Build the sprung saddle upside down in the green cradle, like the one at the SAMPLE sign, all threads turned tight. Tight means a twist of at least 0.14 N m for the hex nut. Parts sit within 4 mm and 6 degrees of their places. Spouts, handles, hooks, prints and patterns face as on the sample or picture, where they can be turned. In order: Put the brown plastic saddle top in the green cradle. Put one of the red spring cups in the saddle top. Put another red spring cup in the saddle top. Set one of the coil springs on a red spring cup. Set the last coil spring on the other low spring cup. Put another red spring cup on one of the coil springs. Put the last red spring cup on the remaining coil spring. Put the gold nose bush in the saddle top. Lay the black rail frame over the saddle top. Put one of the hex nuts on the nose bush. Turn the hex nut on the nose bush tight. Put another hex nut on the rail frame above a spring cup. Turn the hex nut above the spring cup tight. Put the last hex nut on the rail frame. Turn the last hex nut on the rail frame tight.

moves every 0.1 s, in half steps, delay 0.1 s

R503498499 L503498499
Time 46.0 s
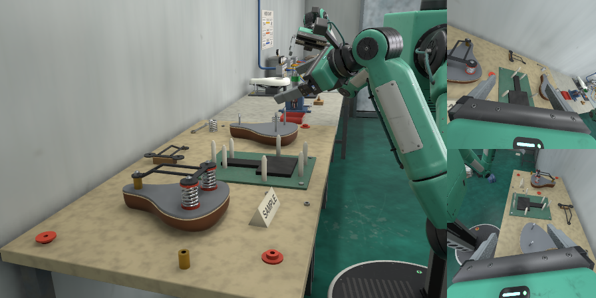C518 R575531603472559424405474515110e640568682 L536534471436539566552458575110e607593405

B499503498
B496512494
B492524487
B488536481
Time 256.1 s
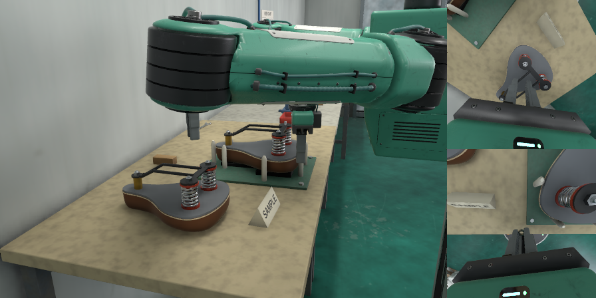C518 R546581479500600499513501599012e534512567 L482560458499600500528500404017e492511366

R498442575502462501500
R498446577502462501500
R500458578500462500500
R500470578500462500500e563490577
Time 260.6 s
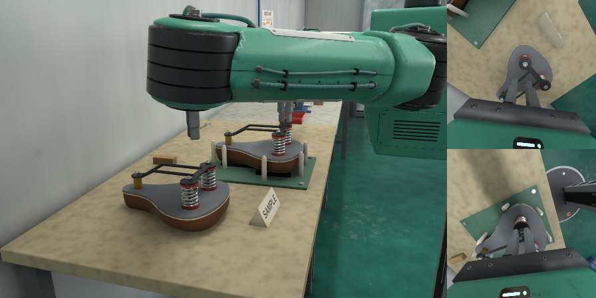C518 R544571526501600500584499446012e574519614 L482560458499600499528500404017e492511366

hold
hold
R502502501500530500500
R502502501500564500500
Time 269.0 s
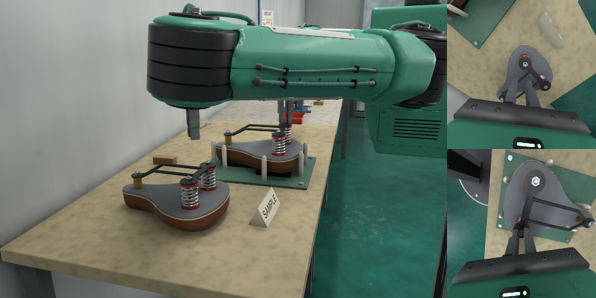C518 R545571527501600499401501512012e574516614 L482560459499600499528500404017e492510366

R503498499500614500500
R503498499500614500500
R503498499500614500500e500494500
R503498499500614500500
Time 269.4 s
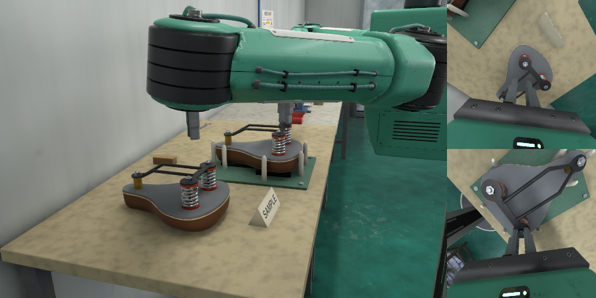C518 R545571527500600499434501575012e575515614 L482560458499600499528500404017e492511366

R503498499500614500500
R503498499500616500500e499494497
R503498499500614500500
R502498501500614500500e501490498
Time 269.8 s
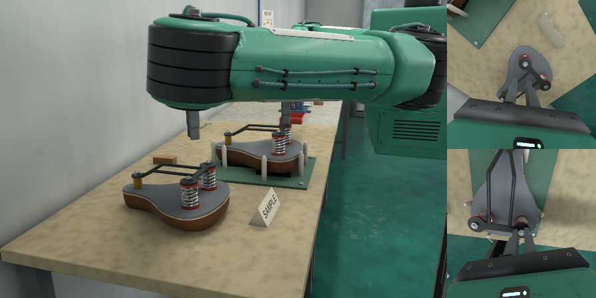C518 R545571527500600499511501599012e575514614 L482560458499600499528500404017e492510366

R502498501500614500500
R502498501500614500500e501490498
R502498501500614500500
R502498501500614500500
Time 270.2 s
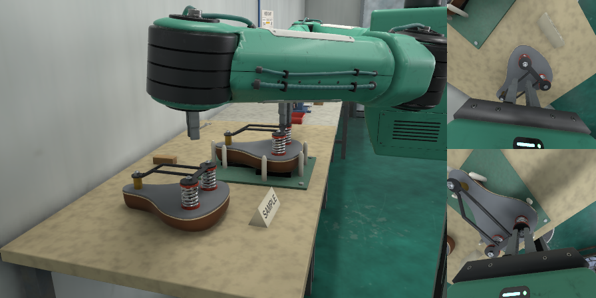C518 R545571527500600499587500549012e575511614 L482560458499600499528500404017e492511366

R502498501500606500500e500494500
R502498501500568500500
hold
R503498499500504500500
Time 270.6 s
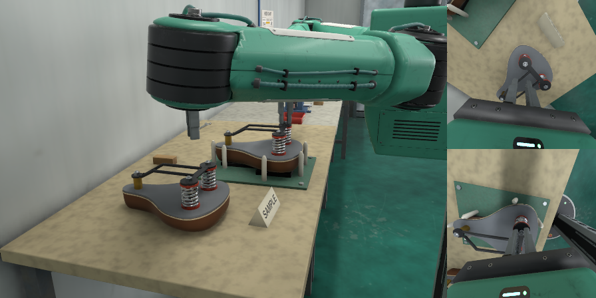C518 R545571527500600500600500501012e575510614 L482560458499600499528500404017e492510366

hold
hold
R502498501500500500510
R502498501500500500508
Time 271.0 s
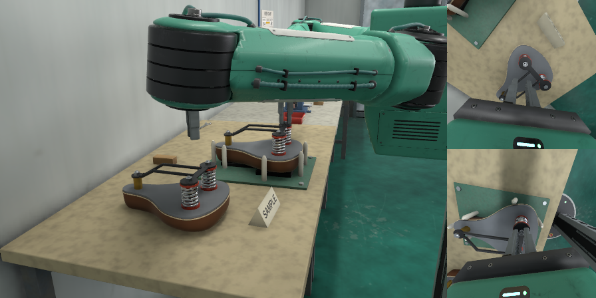C518 R545571527500600500600500501022e574510614 L482560458499600499528500404017e492510366

hold
hold
R502500501500496500500
R502500501500474500500
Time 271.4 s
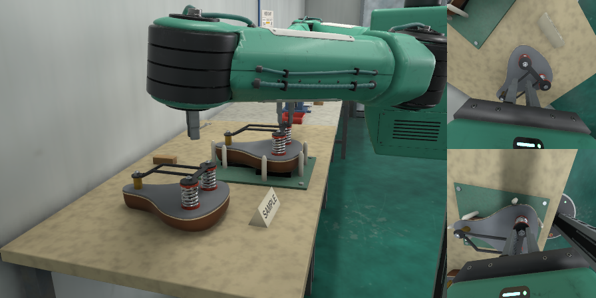C518 R544571527500600500600500502020e575510614 L482560458499600499528500404017e492510366

R502498501500448500500
R503498499500418500500
R503498499500398500500e501502503
R503498499500388500500
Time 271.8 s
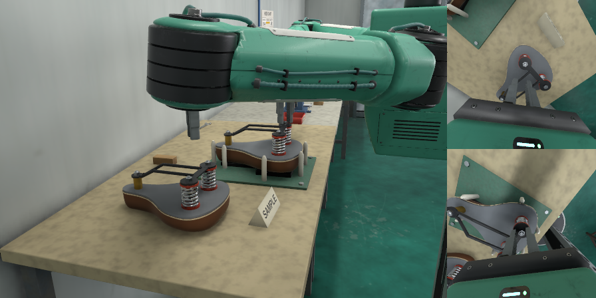C518 R545571527501600500589500545020e575511614 L482560458499600499528500404017e492510366

R502498501500388500500
R502500501498386499500
R502500501500386500500e501506503
R503498499499388502500
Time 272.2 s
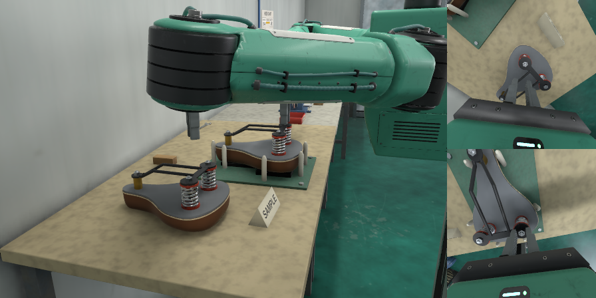C518 R544571527501600499517500599020e575513614 L482560458499600499528500404017e492511366

R503498499500386500500
R502498501500386500500
R502500501500386500500e499508502
R502500501500388500500
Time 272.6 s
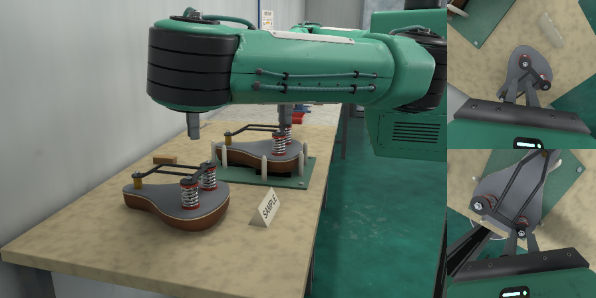C518 R544571527501600500439501579020e574515614 L482560458499600499528500404017e492511366

R503498499500386500500
R504500499498384499500e501508498
R503498499498386499500
R502498501499388502500
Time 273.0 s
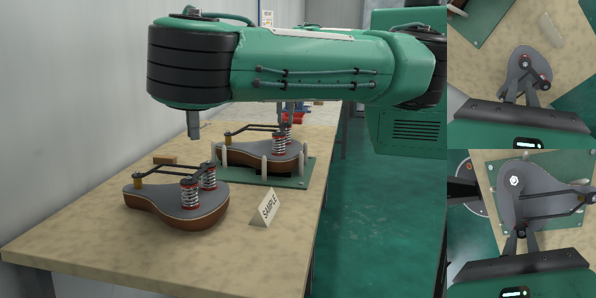C518 R545571527501600499400501507020e574516614 L482560458499600499528500404017e492510366

R502498501499386502500
R502498501500386500500e500506500
R503500499500386500500
R503500499500386500500
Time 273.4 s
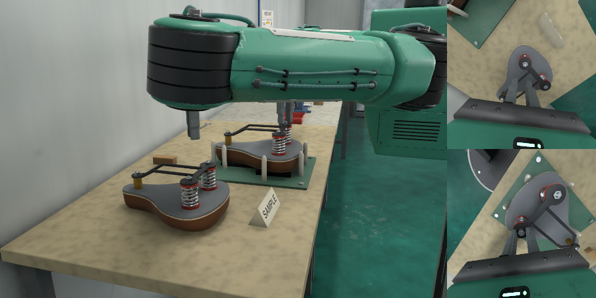C518 R544571527500600499421500439020e574517614 L482560458499600499528500404017e492510366

R502498501500388500500e499502497
R502498501500388500500
R503498499500386500500
R503500499500384500500
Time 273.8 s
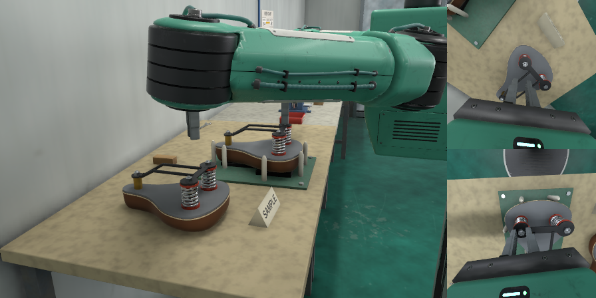C518 R545571527501600499492499400020e574518614 L482560458499600499528500404017e492511366

R502498501500394500500e500504500
R502498501500432500500
R502498501499474502500
hold
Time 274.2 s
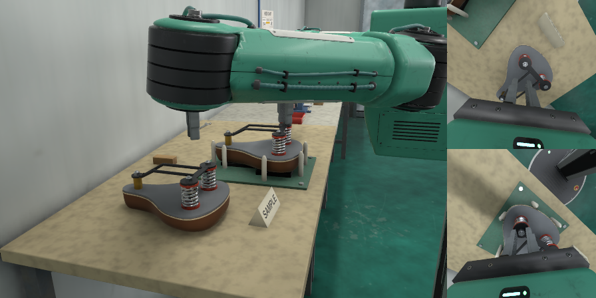C518 R544571527500600499551499414020e574519614 L482560458499600499528500404017e492511366

R502500501500500500500
hold
R503498499500500500480
hold
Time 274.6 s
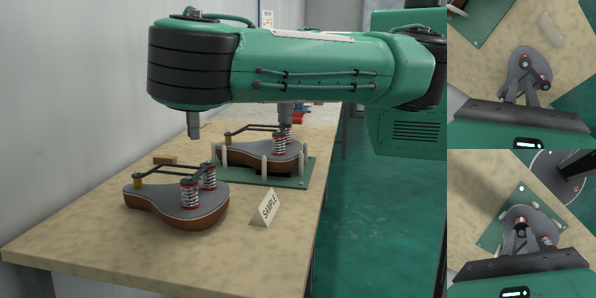C518 R544571527501600499551499414016e574519614 L482560458499600499528500404017e492511366

hold
hold
R503498499500506500500
R503498499500528500500
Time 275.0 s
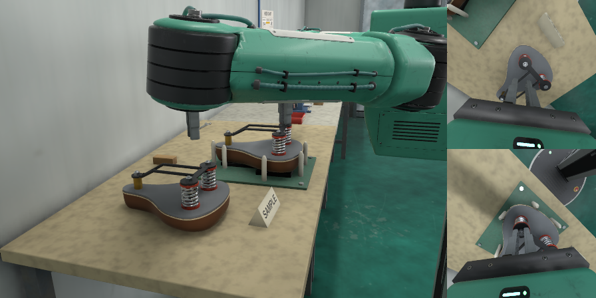C518 R544571527501600499550499413012e574519614 L482560458499600499528500404017e492511366

R503498499500554500500
R503498499500582500500e500496500
R503498499500602500500
R503498499500612500500e502490501
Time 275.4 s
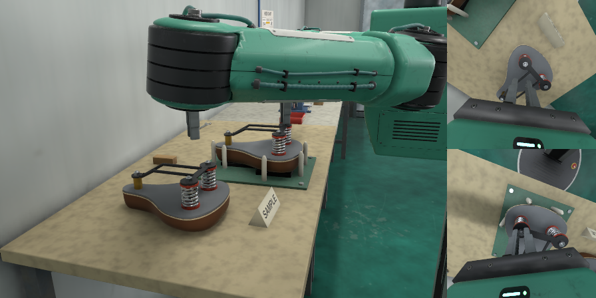C518 R545571527500600499497499400012e574519614 L482560458499600499528500404017e492510366

R503498499500614500500
R503498499500614500500
R503498499500614500500
R503500499500614500500
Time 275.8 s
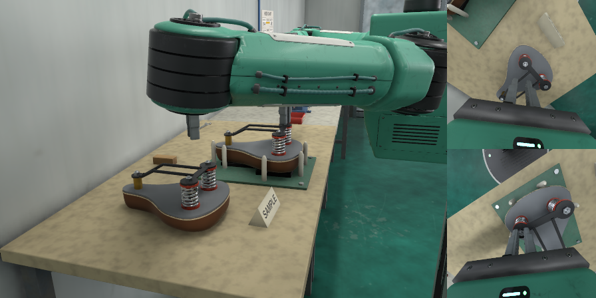C518 R545571527501600500431500428012e574517614 L482560458499600499528500404017e492512366

R503500499500614500500e501492503
R501500498500614500500
R501498498500612500500
R500498500500614500500e502492501
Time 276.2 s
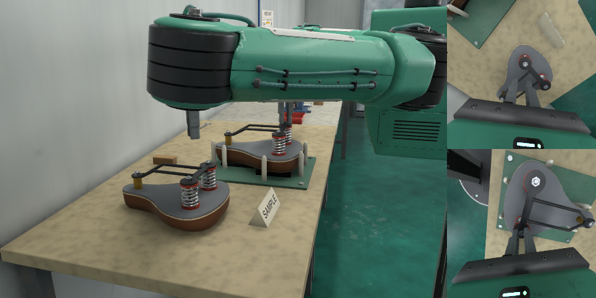C518 R545571527501600499401501513012e574516614 L482560458499600499528500404017e492511366

R500500500500614500500
R500500500500614500500
R500500500500614500500
R500500500500614500500e500494500
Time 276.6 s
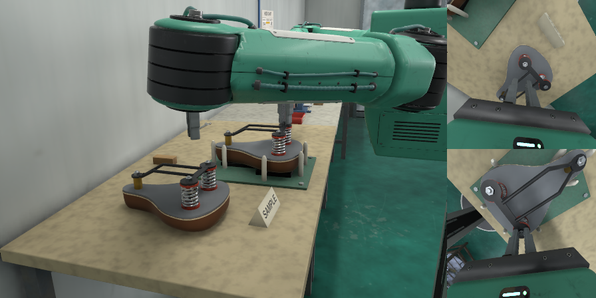C518 R545571527501600499443501582012e574515614 L482560458499600499528500404017e492511366

R500500500500614500500
R500500500500614500500
R500500500500614500500e502490501
R500500500500614500500
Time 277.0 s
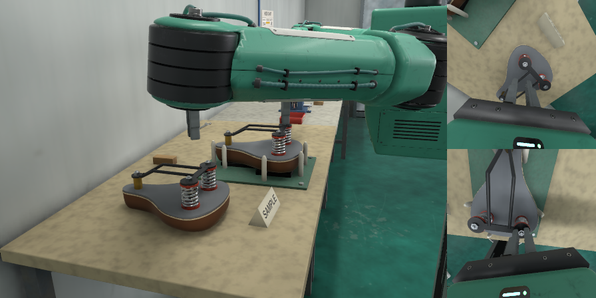C518 R545571527500600499522501598012e575513614 L482560458499600499528500404017e492511366

R502500501500616500500
R502500501500614500500
R502500501500614500500e502490501
R502498501500614500500
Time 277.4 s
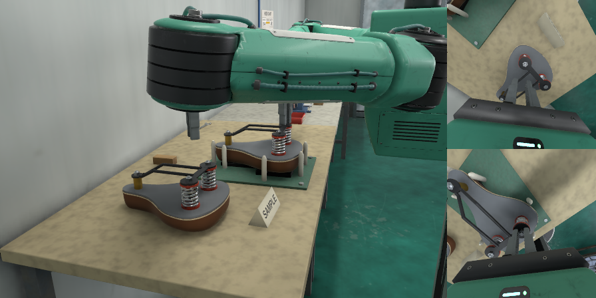C518 R545571527500600499587500549012e575512614 L482560458499600499528500404017e492511366

R502498501500606500500
R502498501500566500500
hold
R502498501500504500500
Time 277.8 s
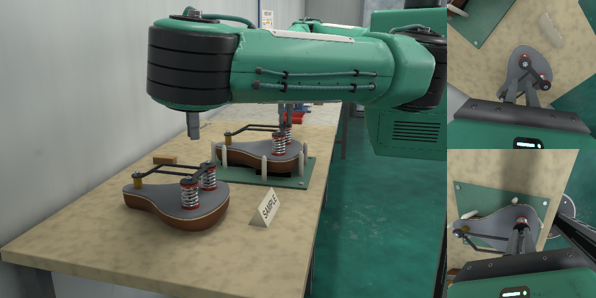C518 R545571527500600499600500500012e575511614 L482560458499600499528500404017e492511366

hold
hold
R502498501500500500510
R502498501500500500508
hold
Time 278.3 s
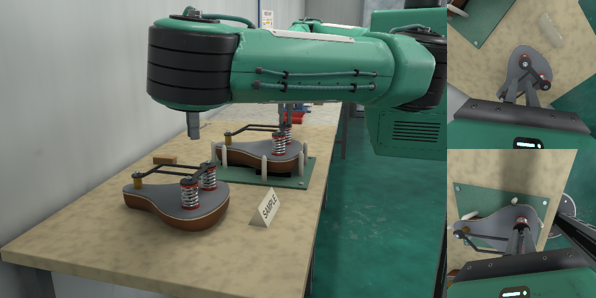C518 R544571527500600499600500500020e575511614 L482560458499600499528500404017e492511366

hold
R503500499500496500500
R503500499500474500500
R503500499500448500500
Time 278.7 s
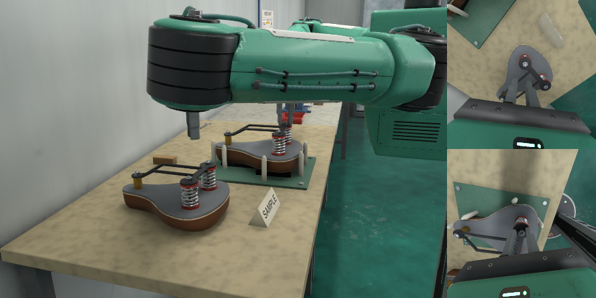C518 R545571527500600499600500508020e575511614 L482560458499600499528500404017e492511366

R502498501500420500500e500500500
R502498501500398500500
R503498499500388500500
R503500499500384500500
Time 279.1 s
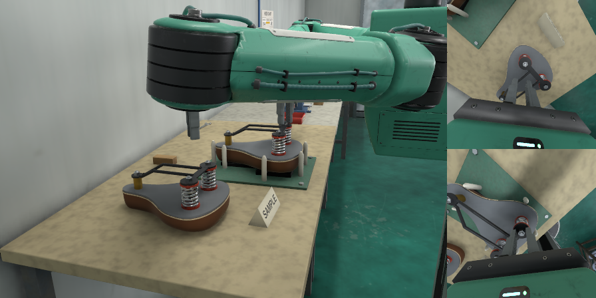C518 R545571527501600499572500569020e574512614 L482560458499600499528500404017e492511366

R502498501499386502500
R502498501499388502500e502502501
R503498499500388500500
R503498499500386500500
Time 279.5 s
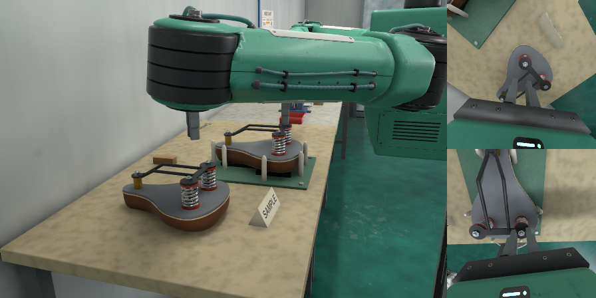C518 R545571527501600499497501600020e574513614 L482560458499600499528500404017e492511366

R502500501500386500500
R502500501499386502500e503506503
R502498501499388502500
R503498499500386500500
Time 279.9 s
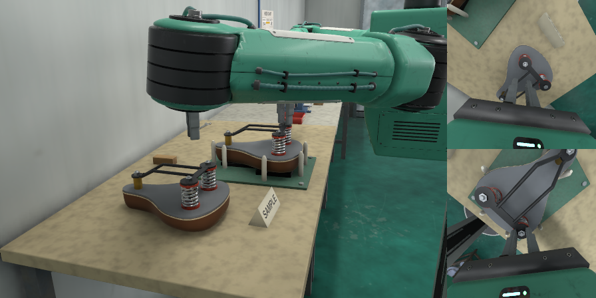C518 R544571527500600499425500566020e574515614 L482560458499600499528500404017e492511366

R503498499500384500500
R502500501500386500500e500506500
R502500501500386500500
R503498499500386500500
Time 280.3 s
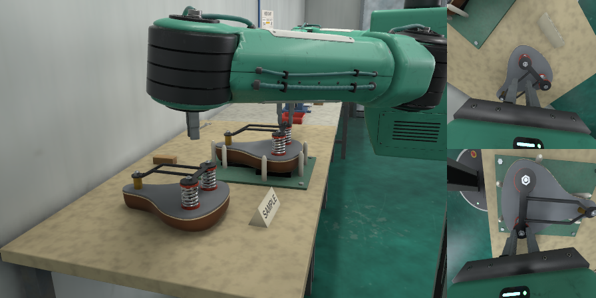C518 R544571527500600500401500487020e574516614 L482560458499600499528500404017e492510366

R503498499500388500500
R502498501500386500500e500506500
R502500501500386500500
R502500501500386500500
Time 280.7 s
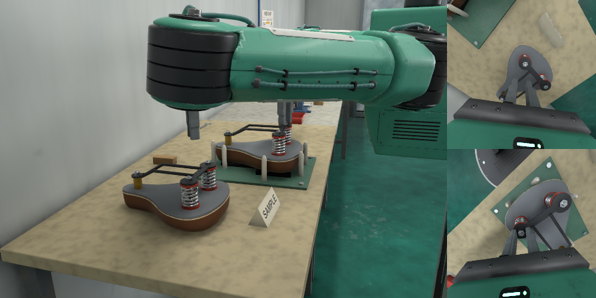C518 R544571527500600500442500418020e574518614 L482560458499600499528500404017e492510366

R503500499500386500500e501504503
R502498501500386500500
R502496501500386500500
R503496499500394500500
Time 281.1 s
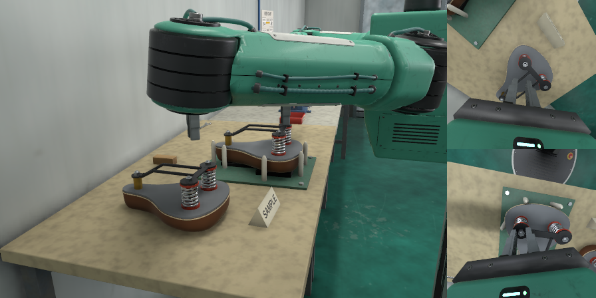C518 R544571527501600499522499402020e574519614 L482560458499600500528500404017e492511366

R503500499500432500500e499504502
hold
hold
hold
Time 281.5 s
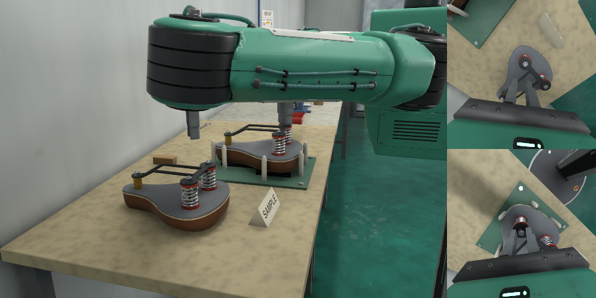C518 R544571527501600499550499413020e574519614 L482560458499600499528500404017e492510366

R502498501500500500480
hold
hold
hold
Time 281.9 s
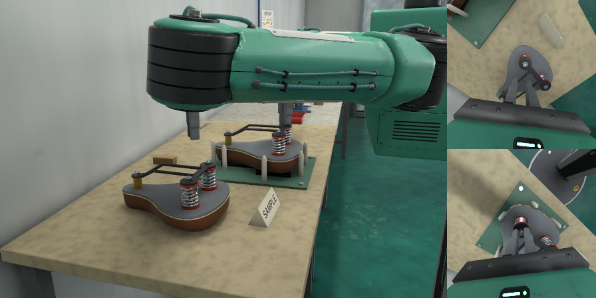C518 R544571527501600499550499413012e574519614 L482560458499600499528500404017e492511366

R503498499500504500500
R503498499500524500500
R502498501500550500500
R502498501500580500500e501494498
R502498501500602500500
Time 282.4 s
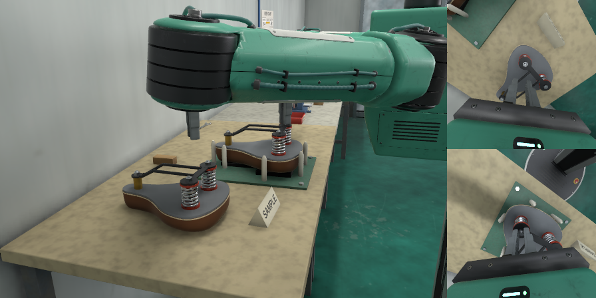C518 R544571527501600499527499404012e574519614 L482560458499600499528500404017e492511366

R502498501500612500500
R502498501500612500500e502494501
R502498501500614500500
R502498501500614500500
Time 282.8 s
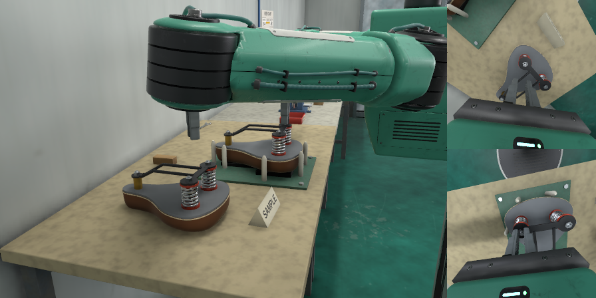C518 R544571527501600499449500414012e574518614 L482560458499600499528500404017e492511366

R502500501500614500500e502492501
R502500501500614500500
R502498501500614500500
R502498501500614500500
